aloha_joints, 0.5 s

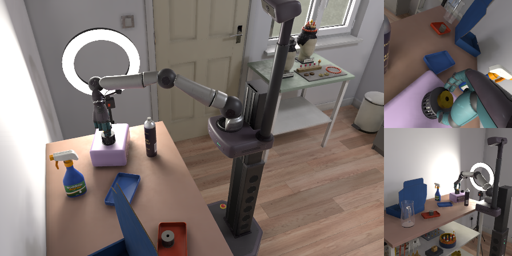R joints 29 68 16 30 21 95 -107, 666 -165 1175, 0 0 -100, 7 100 0, 49, tips 15 15 124, 24 78 125, 7 79 126, -10 40 66, -21 39 60. Torso joints 872. Base. Camera 736 1144 2120, -30 -75 -59, -93 36 2
[0.502, 1.181, 0.284, 0.515, 0.359, 1.656, -1.871, 0.51, 0.015, 0.015, 0.124, 0.024, 0.078, 0.125, 0.007, 0.079, 0.126, -0.010, 0.040, 0.066, -0.021, 0.039, 0.060, 0.872, 0.000, 0.000, 0.000]

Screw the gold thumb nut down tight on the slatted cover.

[0.510, 1.161, 0.283, 0.553, 0.368, 1.619, -1.845, 0.33, 0.015, 0.023, 0.124, 0.024, 0.069, 0.125, 0.007, 0.068, 0.126, -0.010, 0.040, 0.065, -0.021, 0.039, 0.060, 0.872, 0.000, 0.000, 0.000]
